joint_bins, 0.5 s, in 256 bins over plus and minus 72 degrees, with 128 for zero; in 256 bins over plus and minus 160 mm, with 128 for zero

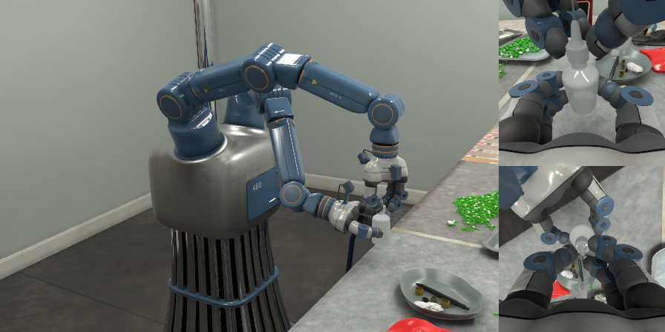R joints 3 64 2 49 -24 68 -52, 641 -208 909, 0 0 -100, 52 85 0, 9, tips 0 -17 115, 16 16 118, -15 13 116. L joints -47 99 -16 59 65 -56 57, 626 -205 843, 98 7 -21, 7 -100 0, 35, tips 0 29 115, 15 -28 117, -16 -29 117. Torso joints 178. Camera 1094 -1428 1403, -54 79 -30, 83 55 -4

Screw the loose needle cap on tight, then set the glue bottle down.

124 127 116 131 139 125 187 0 128 128 128 128 128 128 128 128 128 128 128 128 128 128 128 128 43 128 128 128 128 128 128 128 128 128 128
